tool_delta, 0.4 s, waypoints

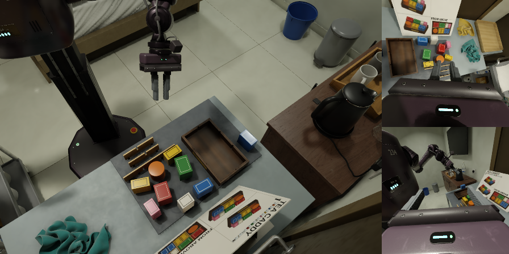R -508 538 394, 93 7 37, 36 11 -92, 110. L -75 632 462, -1 75 -66, -89 -32 -34, 21. Base. Camera 1015, 2 87 49, 100 -2 0

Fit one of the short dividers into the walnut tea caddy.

R500500500500500500500 L430497569479489546500 B500500500
